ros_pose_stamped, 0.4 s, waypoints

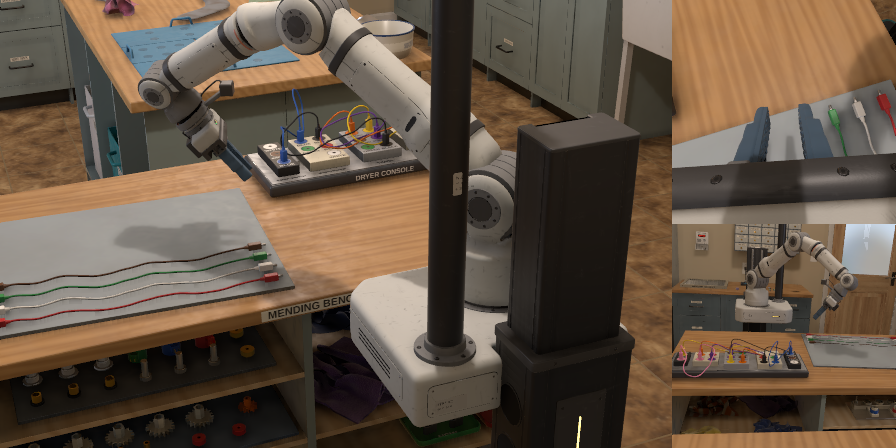R 551 267 159, -17 -59 -79, -96 27 0, 26. Base. Camera -1238 728 937, 85 -30 -44, -35 -94 -2
pose: {position: {x: 0.5513, y: 0.2670, z: 0.1591}, orientation: {x: 0.569, y: -0.755, z: 0.197, w: 0.259}}
gripper: {position: 0.0262}
base: {forward: 0.0000, left: 0.0000, turn_left: 0.000}

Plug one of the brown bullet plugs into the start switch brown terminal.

pose: {position: {x: 0.5191, y: 0.3236, z: 0.0665}, orientation: {x: 0.609, y: -0.643, z: 0.318, w: 0.339}}
